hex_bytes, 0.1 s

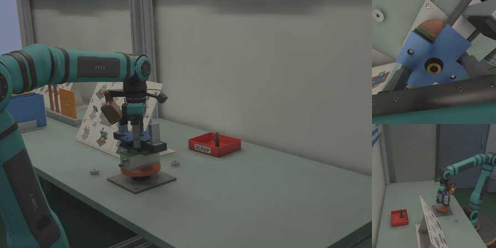R -164 445 1477, 0 100 0, -1 0 -100, 92. Camera 584, -1 26 96, 100 4 0

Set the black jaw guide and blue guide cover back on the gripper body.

7FE801821800800800415
